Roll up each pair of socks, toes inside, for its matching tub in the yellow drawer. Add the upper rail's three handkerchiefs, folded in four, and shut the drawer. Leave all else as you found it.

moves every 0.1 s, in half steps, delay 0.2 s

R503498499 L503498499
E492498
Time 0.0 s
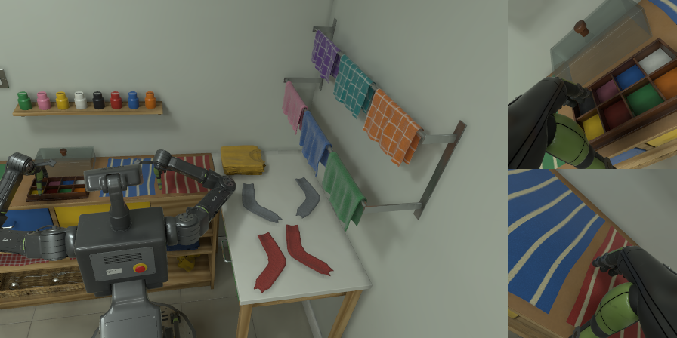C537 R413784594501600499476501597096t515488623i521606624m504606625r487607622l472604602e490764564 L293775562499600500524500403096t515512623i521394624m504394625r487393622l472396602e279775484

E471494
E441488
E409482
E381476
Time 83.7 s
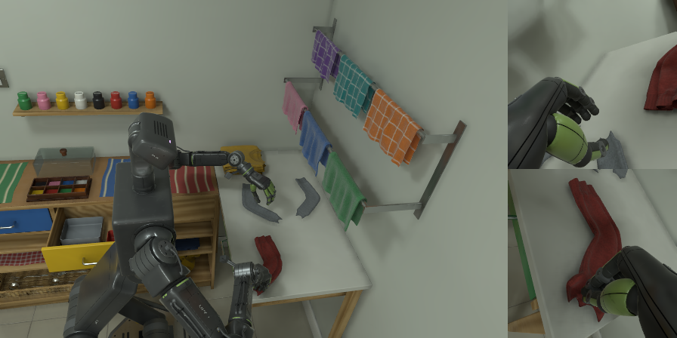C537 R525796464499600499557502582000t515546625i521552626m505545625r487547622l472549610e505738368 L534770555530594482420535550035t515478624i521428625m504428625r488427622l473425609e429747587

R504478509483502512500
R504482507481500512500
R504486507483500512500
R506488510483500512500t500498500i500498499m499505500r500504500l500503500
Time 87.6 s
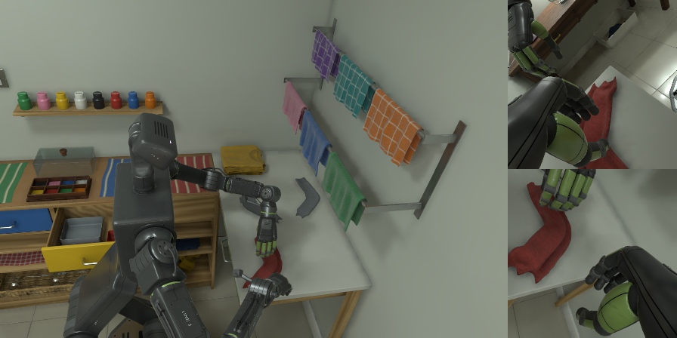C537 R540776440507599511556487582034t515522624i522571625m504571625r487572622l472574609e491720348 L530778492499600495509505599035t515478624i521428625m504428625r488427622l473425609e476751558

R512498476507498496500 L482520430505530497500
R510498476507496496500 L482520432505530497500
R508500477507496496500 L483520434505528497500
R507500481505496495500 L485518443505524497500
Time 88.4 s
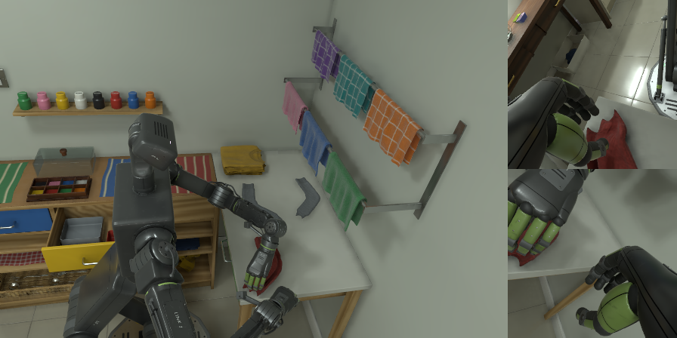C537 R546776430513597521551475582034t515522624i522571625m504571625r487572622l472574609e483715343 L524787464501600503549497587034t515477624i521429625m504428625r487428622l473426609e487750534

hold
hold
hold
R497498503
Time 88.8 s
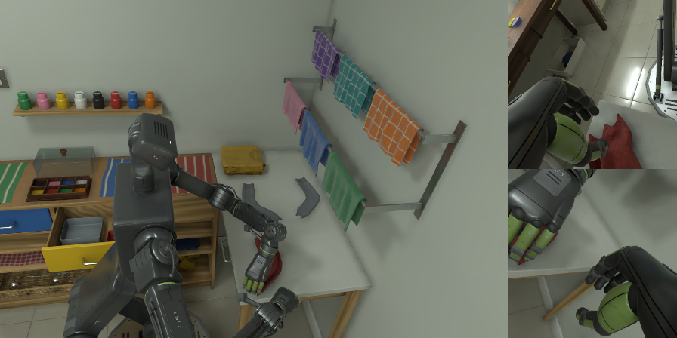C537 R546776429513597522550474582034t515522624i522571625m504571625r487572622l472574609e483715343 L524788462502600503552496586035t515478624i521429625m504428625r487428622l473426609e488750532

R495498505 L497498503
hold
hold
hold
L499510504500502500500
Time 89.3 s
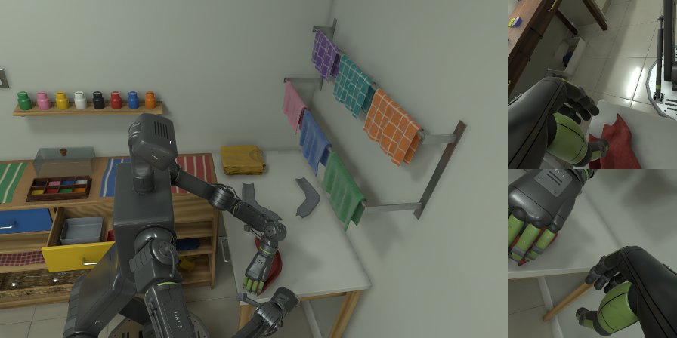C537 R546776430514597522550474583034t515522624i522571625m504571625r487572622l472574609e483715343 L524788462502600503552496586035t515478624i521429625m504428625r487428622l473426609e488750532

L500522506
L500528506
L499526506
L499516504
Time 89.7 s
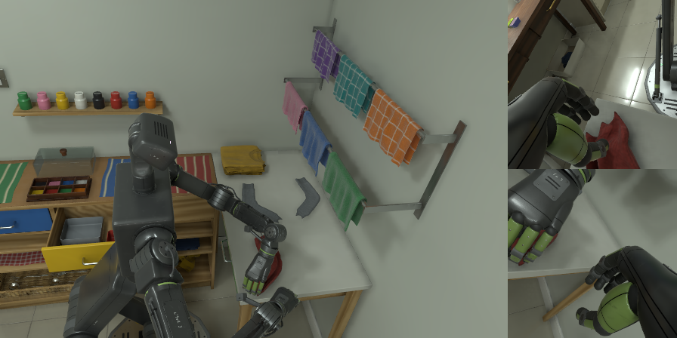C537 R546776430513597522550474583034t515522624i522571625m504571625r487572622l472574609e483715343 L524791463502600503552496585035t515478624i521429625m504428625r487428622l473426609e487750532

hold
hold
hold
L498498501
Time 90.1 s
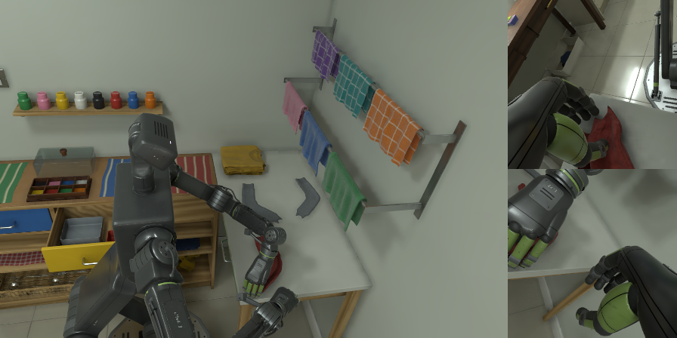C537 R546776430513597522550474582034t515522624i522571625m504571625r487572622l472574609e483715343 L524795463502600503552496585035t515478624i521429625m504428625r487428622l473426609e486751532

L498500501
L498502501
L498504501
hold
L498502501
L498502501
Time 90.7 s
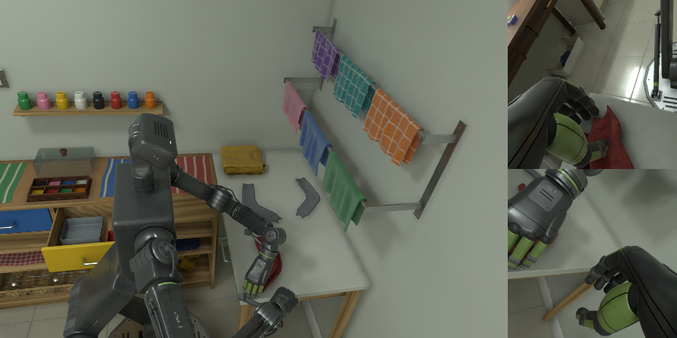C537 R546776430513597522550474582034t515522624i522571625m504571625r487572622l472574609e483715343 L524795463502600503552496585035t515478624i521429625m504428625r487428622l473426609e486752532

L498502501
L498502501t499499500
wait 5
Lt500495500i500505500m500505500r500506500l500505500
hold
Li500505500m500505500r500506500l500505500
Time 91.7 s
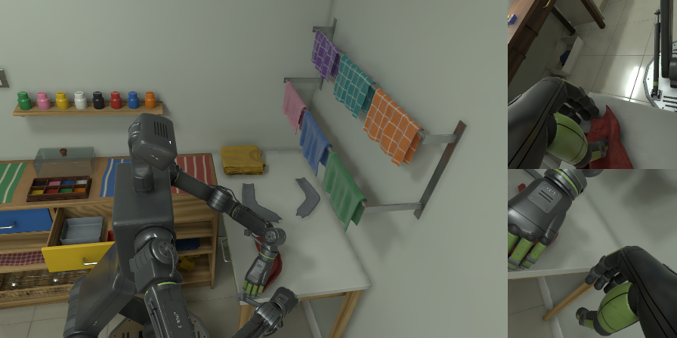C537 R546776430513597522550474582034t515522624i522571625m504571625r487572622l472574609e483715343 L524796463502600503552496585034t515478624i521429625m504428625r487428622l472426609e486752532

Lt500495500i500505500m500505500r500506500l500505500
Li500505500m500505500r500506500l500505500
L496500501t500495500i500505500m500505500r500506500l500505500
Lt500494500i500505500m500505500r500506499l500505500
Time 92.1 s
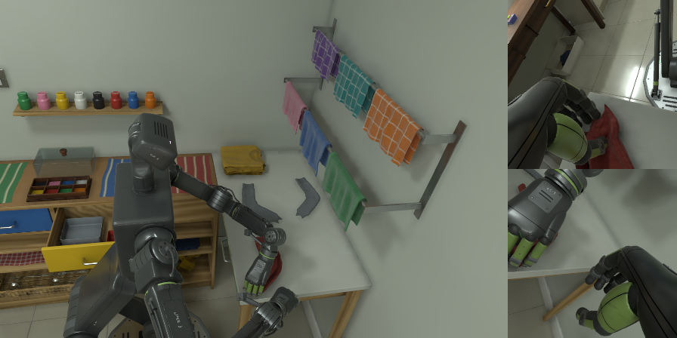C537 R546776430513597522550474583034t515522624i522571625m504571625r487572622l472574609e483715343 L524796463502600503552496585024t515474625i521436625m504435625r487437622l472433609e486752532

Lt500494500i500505500m500505500r500506499l500505500
L498502501t500494500i500506500m500505500r501506500l500505500
Lt500493500i500506500m500505500r501505500l500505500
Lt500493500i500506500m500505500r500505500l500505500
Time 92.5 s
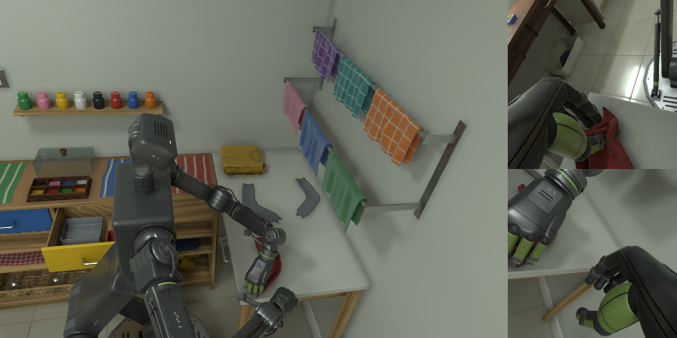C537 R546776430513597522550474582034t515522624i521571625m504571625r487572622l472574609e483715343 L524796463502600503552496585013t515470625i521442626m504442625r487444621l472440609e486752532

Lt500492499i500506499m500505500r500505500l500505500
L496500501t500491499i500507498m500505500r500505500l500505500
Lt501496499m500506500l500505500
L498502501t501494498i500502499m500502499l500504500
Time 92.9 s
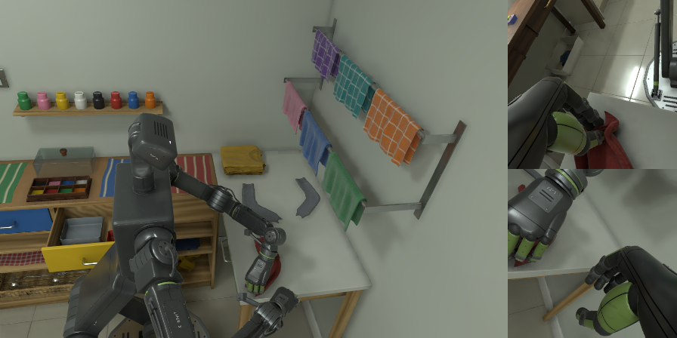C537 R546776430513597522550474582034t515522624i521571625m504571625r487572622l472574609e483715343 L524795463502600503552496585002t514465625i521449626m504447626r487451622l472446609e486752532

Lt502485496i499506498m500503498
Lt502477492i499510496m500505496
Lt503473489i498514494m500507496
hold
hold
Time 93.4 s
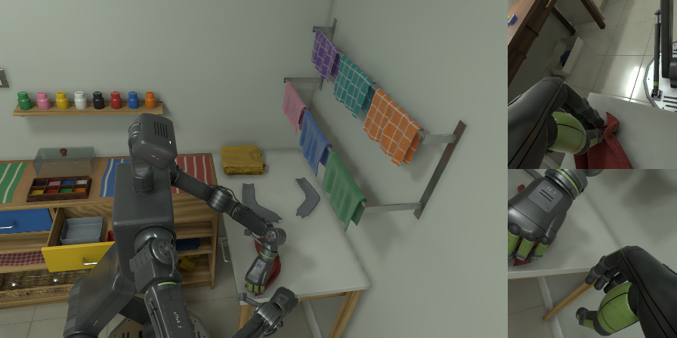C537 R546776430513597522550474582034t515522624i522571625m504571625r487572622l472574609e483715343 L524795463502600503552496585000t515464625i521449626m504449626r488453622l472451609e486752532

Lt504474490
L498500501
L498494501
L499488504498500501500
L500480506493500504500
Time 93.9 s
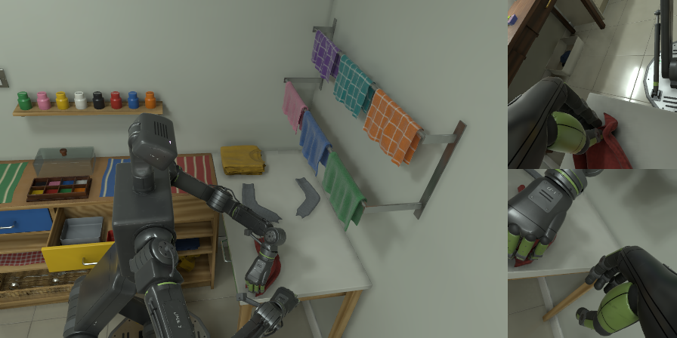C537 R546776430513597522550474582034t515522624i522571625m504571625r487572622l472574609e483715343 L524795463502600503552496585000t513463625i518448626m503449625r488453622l472451609e486752532

L502472507490500506500
L503472511488500507500
L505478514485500509500
L505484514484500508500
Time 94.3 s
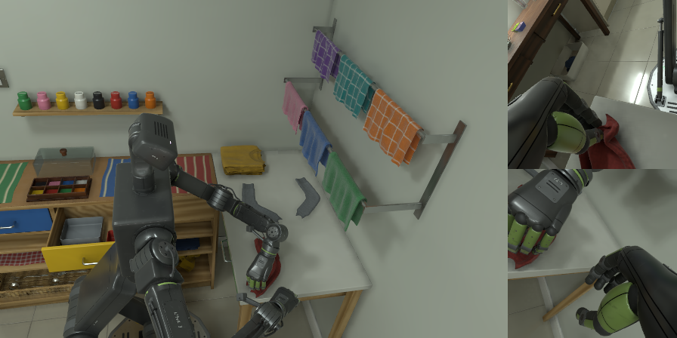C537 R546776430513597522550474583034t515522624i522571625m504571625r487572622l472574609e483715343 L525791464499600498553502585000t513463625i518448626m503449625r488453622l472451609e486751533

L503488511486500507500
L502492509490500506500
L502494507493500504500
hold
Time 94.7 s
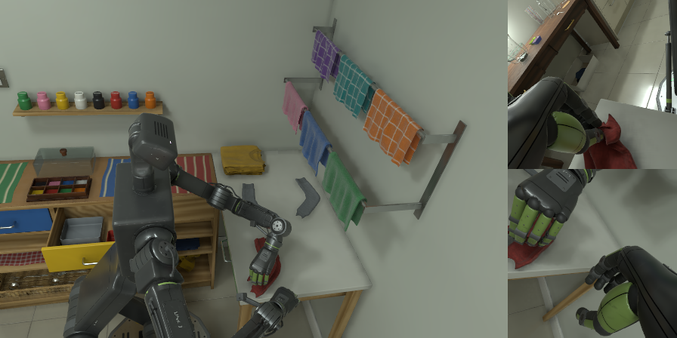C537 R546776430513597522550474583034t515522624i522571625m504571625r487572622l472574609e483715343 L526788466493599487552515584000t513463625i518448626m503449626r488453622l472451609e486751534

hold
L498498501500500500500
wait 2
L503498503498500501500
L510498509493502504500
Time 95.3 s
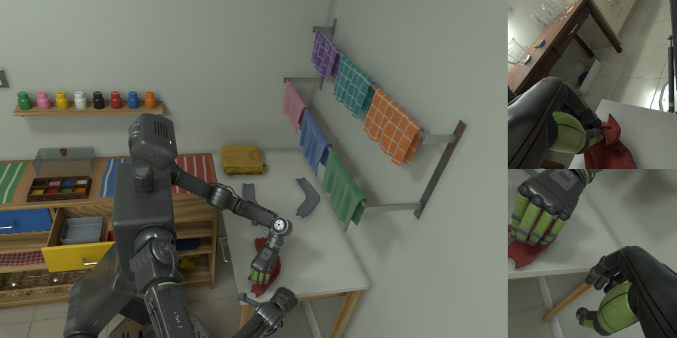C537 R546776430513597522550474582034t515522624i522571625m504571625r487572622l472574609e483715343 L526788467491598485552518584000t513463625i518448626m503449626r488453622l472451609e486751534

L519498513488502507500
L527500517487502509500
L528500519485500509500
L526502521485498509500e520474486
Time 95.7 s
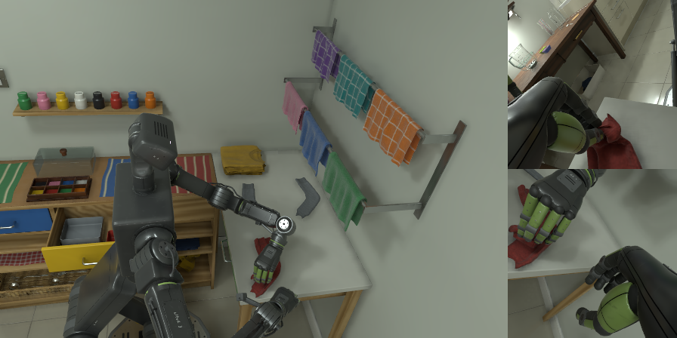C537 R546776430513597522550474582034t515522624i522571625m504571625r487572622l472574609e483715343 L530788468486597479552525582000t513463625i518448626m503449626r488453622l472451609e487750533

L524508520486496507500e519474488
L524512520486496507500e519470482
L518514519488494507500e518474476
L515514516490492506500e514478475
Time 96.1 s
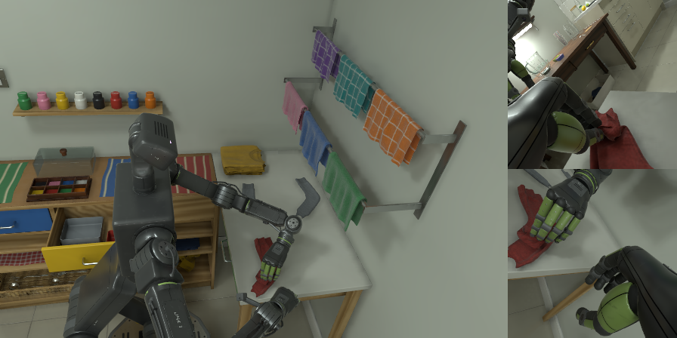C537 R546776430513597522550474583034t515522624i521571625m504571625r487572622l472574609e483715343 L536789472481593468549537579000t513463625i518448626m503449626r488453622l472451609e491745530

L509512513493494504500e513480474
L506510510495496503500e508482477
Le504490484
L497498503
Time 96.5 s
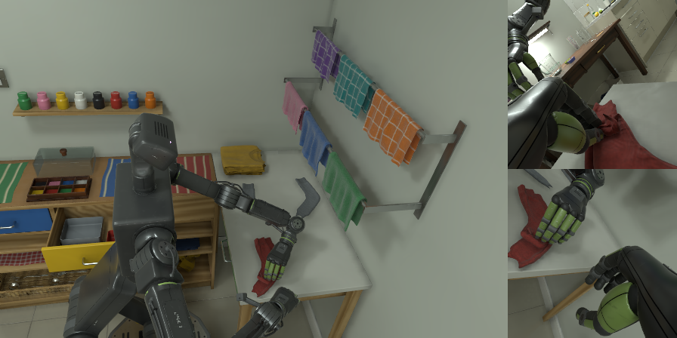C537 R546776430513597522550474583034t515522624i522571625m504571625r487572622l472574609e483715343 L539792474478589461543545578000t513463625i518448626m503449626r488453622l472451609e494740525

hold
hold
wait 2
L496498501
hold
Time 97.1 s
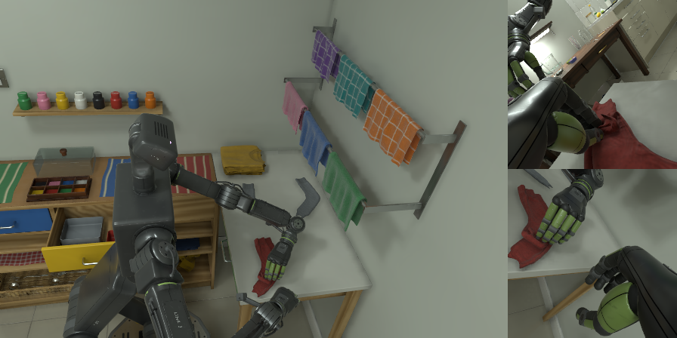C537 R546776430513597522550474582034t515522624i522571625m504571625r487572622l472574609e483715343 L539793475478589460543546578000t513463625i518448626m503449626r488453622l472451609e495739524

L496498501
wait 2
L496496501500498498500t504477491i502514495m502506497r500499500l500499500
L496494501503498497500t503486495i502508497m501501498r500495500l500496500
L497494503503500497500t502498498i502497499m501495499r500489501l500492500
L497494503503500497500t501501499i501495499r500490500e504494509
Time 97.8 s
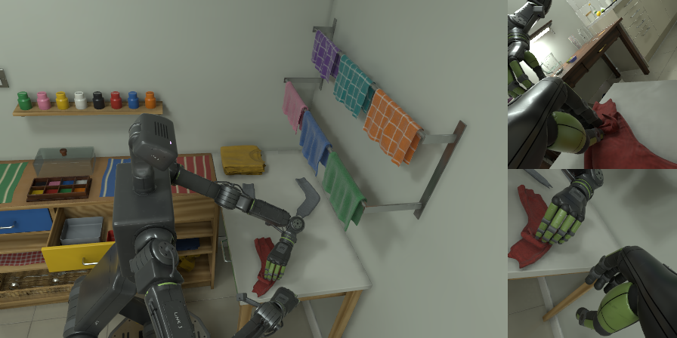C537 R546776430513597522550474582034t515522624i521571625m504571625r487572622l472574609e483715343 L539793474479589461542545579000t514463625i519448626m504448626r488453622l472450609e494740525

L498494501505500497500t501505499i501491499m500492500r500492500l500492500e503490513
L498494501505500497500t501507500i501491499m500493500r500494500l501493500e501492511
L498496501t500505500i500494500r500495500l500493500e500494506
L499498504502500499500t500505501i500496501m500496501r500495500l500494500
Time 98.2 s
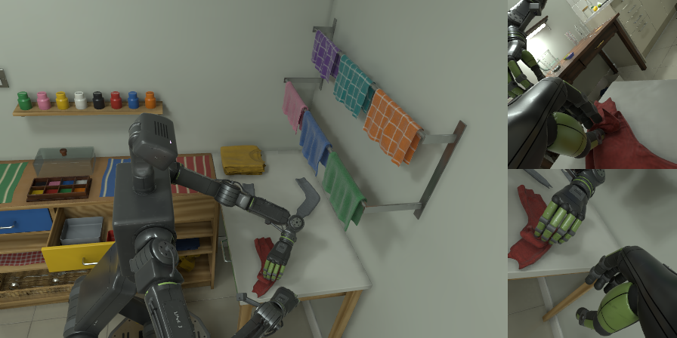C537 R546776430513597522550474582034t515522624i522571625m504571625r487572622l472574609e483715343 L539792475481591464543541580009t515465624i521441625m504441625r488441622l472441609e494740529

L499498504505500497500l500496500
Lt500502500
L497498503502500499500
hold
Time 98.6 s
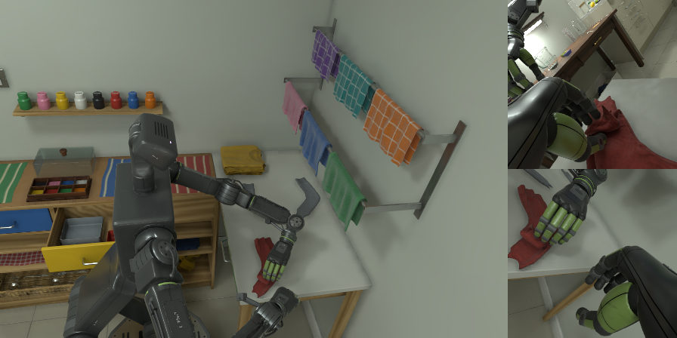C537 R546776430513597522550474582034t515522624i522571625m504571625r487572622l472574609e483715343 L540792475482592466544538581020t515471625i521435626m504436626r488436622l473434609e494740530

hold
hold
L502496509505500497500
L506496516512498493500
L511496521519500488500
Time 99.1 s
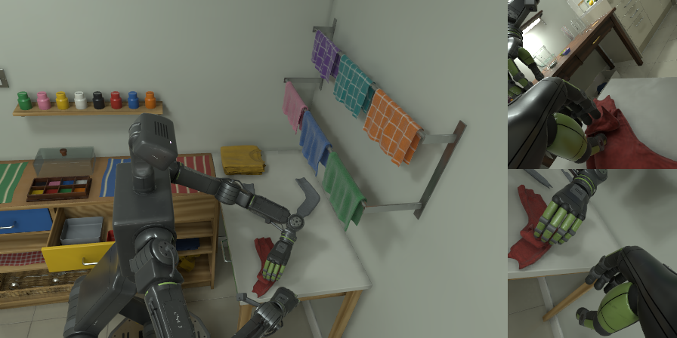C537 R546776430513597522550474582034t515522624i521571625m504571625r487572622l472574609e483715343 L540792475482593467544537582021t515471624i521435626m504436626r488435622l473434609e494740531

L513494522524500487500r500499500l500499500
L507484514524502487500
L501472504522504487500t500503500i500498499m500497499r500497500l500497500
L494466499519508488500i500498500
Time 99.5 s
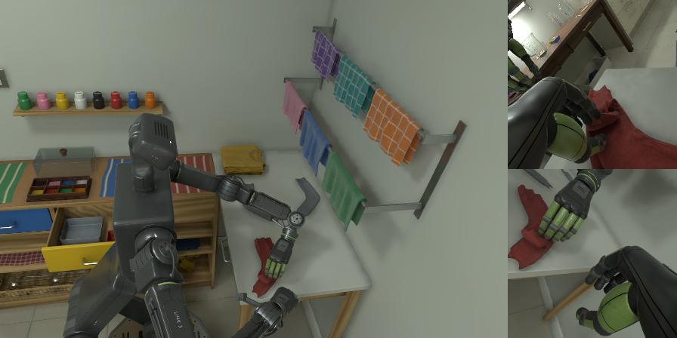C537 R546776430513597522550474583034t515522624i521571625m504571625r487572622l472574609e483715343 L543792480489597480546523586021t515471624i521435626m504436626r488435622l473433609e495737534

L492466492515510491500t500503500i500496500m500496500r500497500l500497500
L484478482510510494500t500502500
L475490469507510496500t500502500r500498500l500498500
L470498464505508497500e504496491
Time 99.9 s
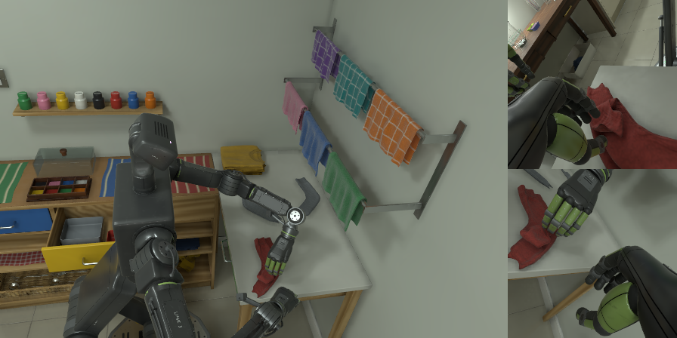C537 R546776430513597522550474582034t515522624i522571625m504571625r487572622l472574609e483715343 L543786480497600495552506585026t515474624i521433625m504433625r488432622l473430609e496733537

L470498464502506499500i500499500m500499500r500499500l500498500
L471498466502506499500t500501500
L470500464500506498500
L470500464500506500500
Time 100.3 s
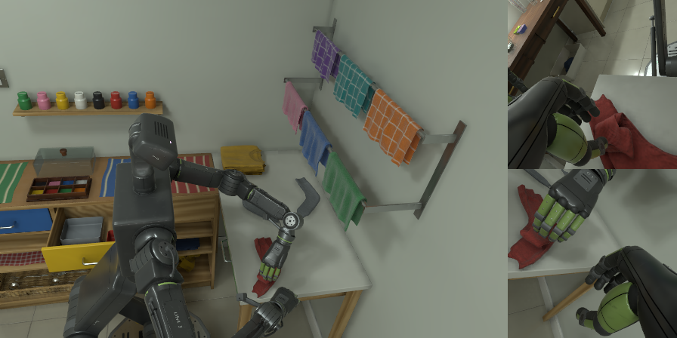C537 R546776429513597522550474582034t515522624i521571625m504571625r487572622l472574609e483715343 L537785473499600499557501582030t515475624i521431625m504431625r488430622l473428609e496732536

L471498466500504500500m500499500r500499500
L475498469500504500500
L476498471
L481498477500502500500
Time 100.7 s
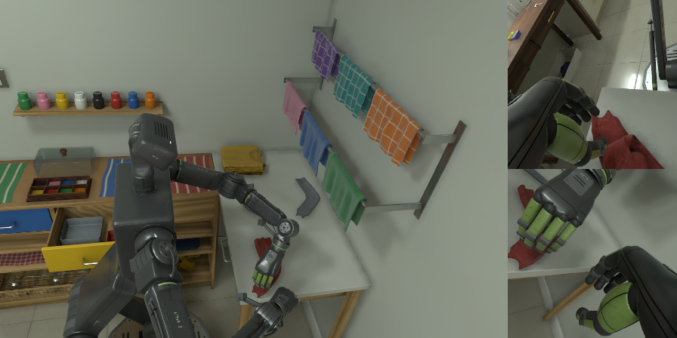C537 R546776430513597522550474583034t515522624i522571625m504571625r487572622l472574609e483715343 L532785465500600500560500580031t515476624i521430625m504430625r488430622l473427609e496734534

L485500486
L491500494
hold
hold
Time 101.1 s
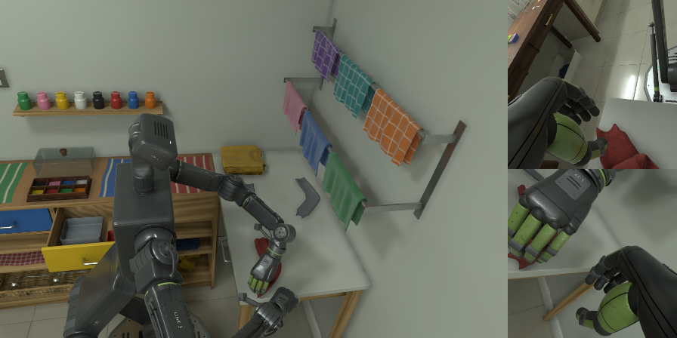C537 R546776430513597522550474582034t515522624i522571625m504571625r487572622l472574609e483715343 L528786460500600500562500579031t515476624i521430625m504430625r488429622l473427609e496734531

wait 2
L504514507499494498500i500501500m500501500r500502500l500502500
L511530513499490498500t500495499i500503499m500502499
L508540510500492500500t500500501i500501500m500501500
L501538504500496500500t501494499i500503499m500502499
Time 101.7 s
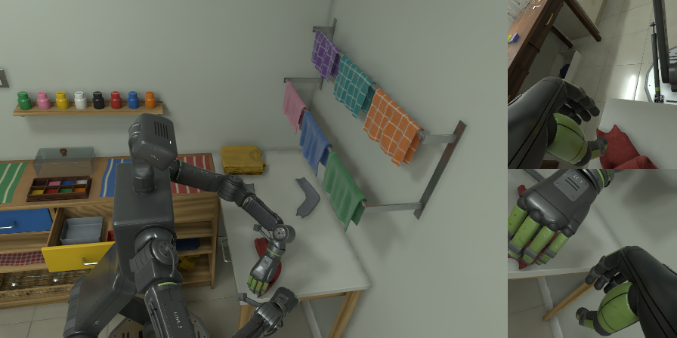C537 R546776430513597522550474582034t515522624i522571625m504571625r487572622l472574609e483715343 L528787460500600500560500580031t515476624i521430625m504430625r488430622l473428609e496735532

L498522501t501489497i500506499m500503499
L498504501t500501500i500499500m500501500
L498498501i500497501m500499501
hold
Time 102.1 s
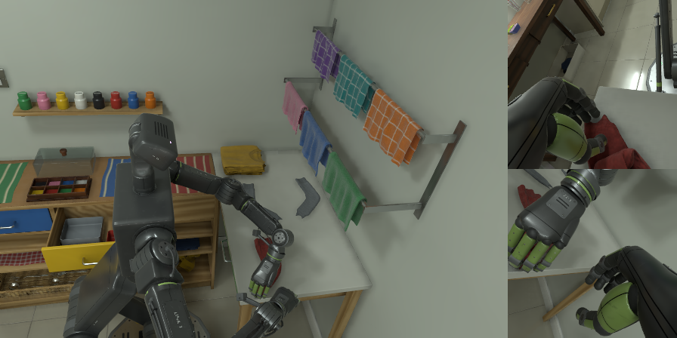C537 R546776430513597522550474583034t515522624i521571625m504571625r487572622l472574609e483715343 L530795461500600500557500582021t516469623i521435624m504432624r488431622l473429609e494739531

hold
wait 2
L500498502
hold
hold
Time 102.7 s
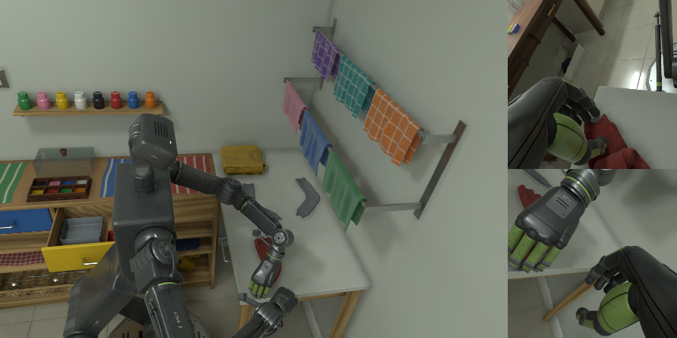C537 R546776430513597522550474582034t515522624i521571625m504571625r487572622l472574609e483715343 L530795461500600500557500582028t515474624i521432625m504431625r488431622l473429609e494739531

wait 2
L498500500
L498502500
L498502501
L498502501
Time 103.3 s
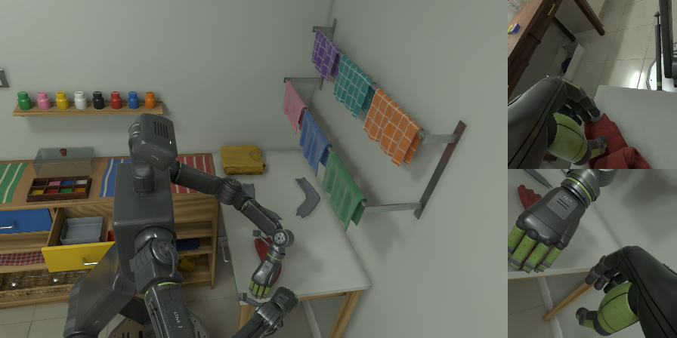C537 R546776430513597522550474583034t515522624i522571625m504571625r487572622l472574609e483715343 L530795461500600500557500582028t515474624i521432625m504431625r488431622l473429609e494739531

L498502501
L496502501
L498502501
L498502501
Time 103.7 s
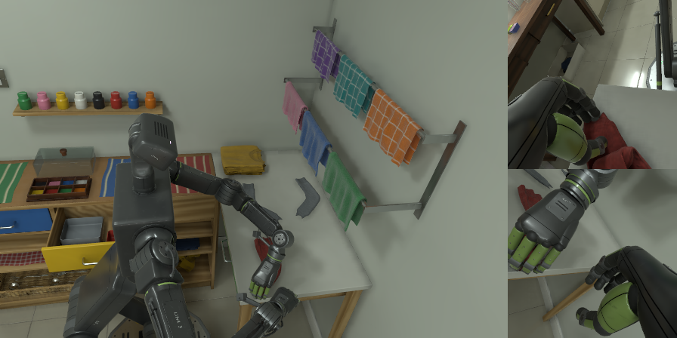C537 R546776430513597522550474583034t515522624i522571625m504571625r487572622l472574609e483715343 L530796461500600500557500582028t515475624i521432625m504431625r488431622l473429609e494739531

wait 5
Lt500495500i500505500m500505500r500506500l500505500
hold
Li500505500m500505500r500506500l500505500
Lt500496500i500505500m500505500r500506500l500505500
Lt500496500i500505500m500505500r500506500l500505500
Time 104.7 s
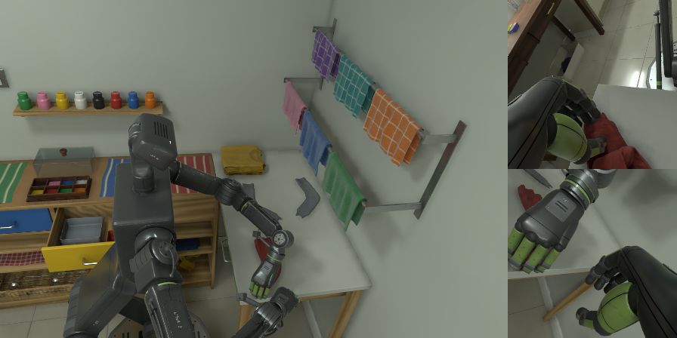C537 R546776430513597522550474582034t515522624i522571625m504571625r487572622l472574609e483715343 L530796461501600500557500582022t515472624i521435625m504435625r488436622l473433609e494739531

Lt500496500i500506500m500505500r500506500l500505500
Lt500495500i500506500m500505500r500506500l500505500
Lt500495500i500506500m500505500r500506500l500505500
Lt500494500i500506500m500505500r500506500l500505500
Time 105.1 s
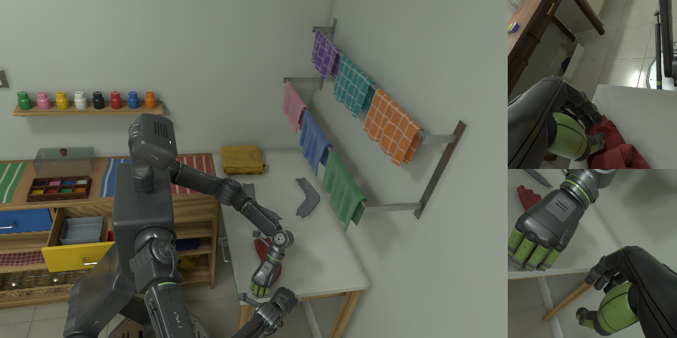C537 R546776430513597522550474583034t515522624i522571625m504571625r487572622l472574609e483715343 L530796461501600500557500582013t515469624i521441626m504441625r488443622l473439609e494739531

L498500501t501494500i500506500m500506500r500506499l500505500
Lt501494500i500507499m500506500r500505499l500505500
Lt501493499m500506499l500506500
L496502501t500494499i500503499m500502499r500501500
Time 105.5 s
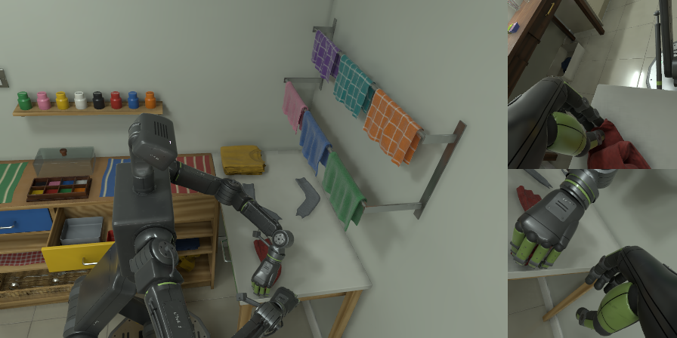C537 R546776430513597522550474582034t515522624i522571625m504571625r487572622l472574609e483715343 L530796461501600500557500582002t514464625i521448626m504447626r487450622l472445609e494739531

Lt501488496i499507497m500502498
Lt502480493i498511496m501504498
L498500501t503475490i498514494m501506497
hold
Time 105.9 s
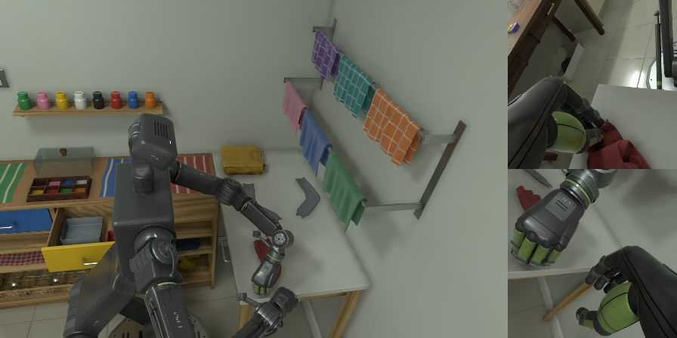C537 R546776430513597522550474582034t515522624i522571625m504571625r487572622l472574609e483715343 L530796461501600500557500582000t514462625i522449626m504451625r487453621l472451609e494739531

Li497514494
hold
hold
Li499515494
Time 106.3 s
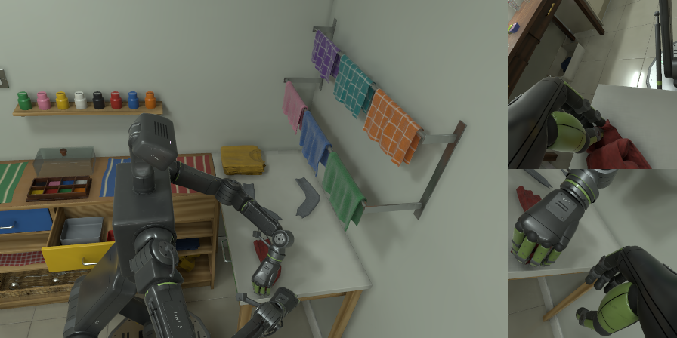C537 R546776430513597522550474582034t515522624i521571625m504571625r487572622l472574609e483715343 L530796461500600500557500582000t514461625i522450626m504451625r487453621l472451609e494739531

L498498501
L497490503t504476490
L499482504498500501500
L502472507495500503500
L505470512492498506500
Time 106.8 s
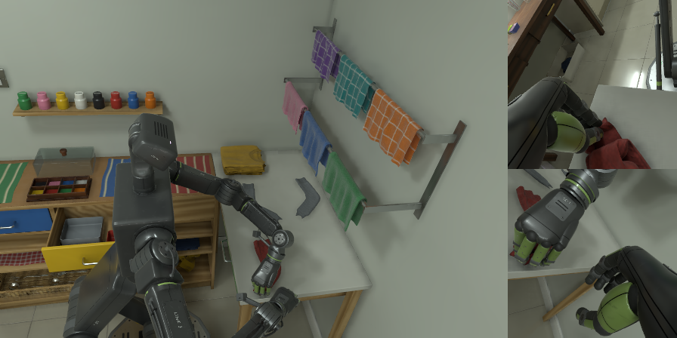C537 R546776430513597522550474582034t515522624i521571625m504571625r487572622l472574609e483715343 L530795461500600500557500582000t514461625i518449626m504451625r487453621l472451609e494739531

L508474516490498508500
L510480519487500509500
L506486516488500507500
L504492509493500504500
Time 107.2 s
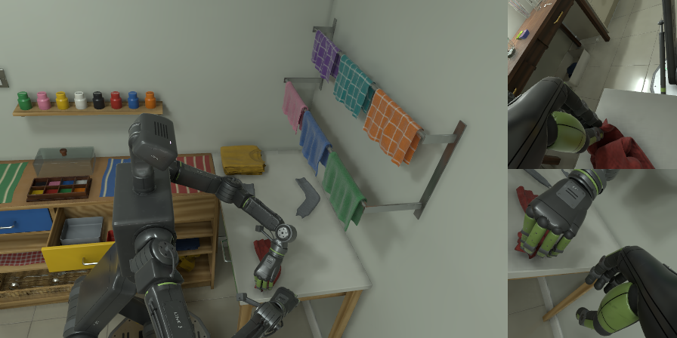C537 R546776430513597522550474582034t515522624i521571625m504571625r487572622l472574609e483715343 L531790463496600494556507582000t514461625i518449626m504451625r487453621l472451609e494738533

Lm500506497
L498496501
hold
hold
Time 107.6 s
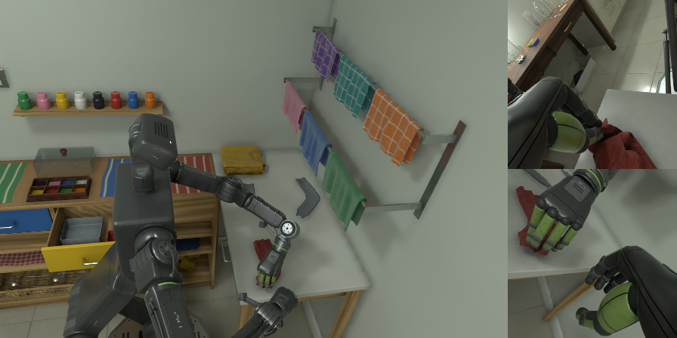C537 R546776430513597522550474582034t515522624i522571625m504571625r487572622l472574609e483715343 L533788465492599489556514582000t514461625i518449626m504451625r487453621l472451609e494738533

hold
L500498506496500501500
L505498514493498504500
L511498521488496507500
L514498526485494509500
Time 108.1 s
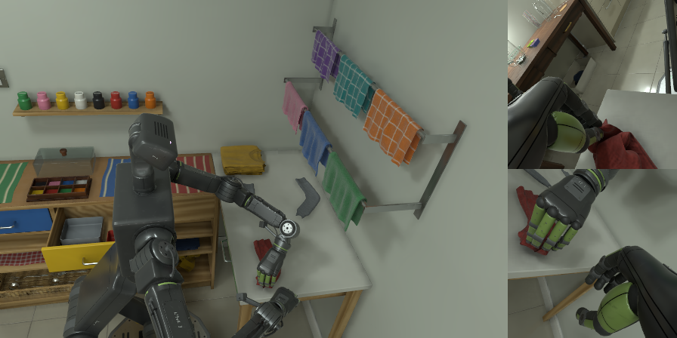C537 R546776430513597522550474582034t515522624i521571625m504571625r487572622l472574609e483715343 L533788465492599487556515581000t513461625i518449626m503451625r487453621l472451609e494738533

L515498531485492511500
L516500529483492510500
L514504528484492508500
L512506526485492509500
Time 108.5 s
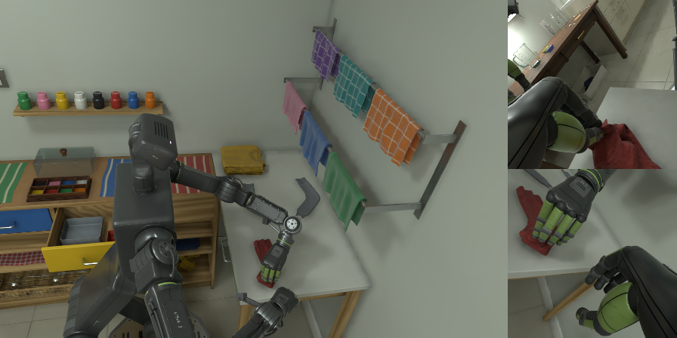C537 R546776430513597522550474583034t515522624i521571625m504571625r487572622l472574609e483715343 L536788470486596477551527582000t513461625i518449626m504451625r487453621l472451609e494739534

L510506525485492509500
L509508521488494507500
L506508518491494504500e510490486
L503504511493496502500e504486493
